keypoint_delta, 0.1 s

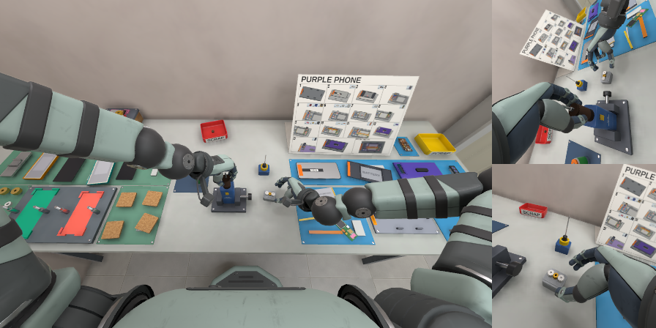R 110 573 280, -55 83 11, 20 0 98, 46, tips 13 10 105, 20 69 106, 5 68 105, -8 34 55. L -59 470 268, 0 100 0, -71 0 -70, 17, tips 13 -26 104, 20 -55 105, 5 -56 106, -8 -34 51. Base. Head 0 55. Camera 621, 0 82 57, 100 0 0

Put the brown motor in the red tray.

R500500499501499505499499496t500500499i500500500m500500500r500501501 L500489500510499511489499490t502477491i498512496m500512495r500500498 E501500
